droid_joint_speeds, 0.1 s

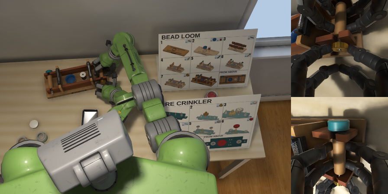R joints -15 47 16 16 58 -92 116, 622 78 47, -8 49 -87, 15 -85 -50, 15, tips 18 -16 145, 18 16 145, -18 15 145, -18 -16 145. L joints -37 -18 66 35 -23 -88 162, 548 72 36, 59 45 -67, 15 -88 -46, 21, tips 18 19 146, 18 -18 146, -18 -6 142, -18 6 142. Torso joints 734. Base. Camera -89 -91 1469, 37 -2 -93, -6 -100 0

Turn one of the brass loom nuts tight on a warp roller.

[0.00, -0.03, 0.03, 0.01, 0.00, -0.01, 0.01, 1.00, 0.000, 0.000, 0.000, 0.000, 0.000, 0.000, 0.000, 0.000, 0.000, 0.000, 0.000, 0.000, -0.08, 0.23, -0.17, -0.20, -0.09, -0.25, -0.06, 0.93, 0.000, 0.049, 0.010, 0.000, -0.072, 0.021, 0.000, -0.030, 0.010, 0.000, 0.029, 0.010, 0.000, 0.000, 0.000, 0.00]
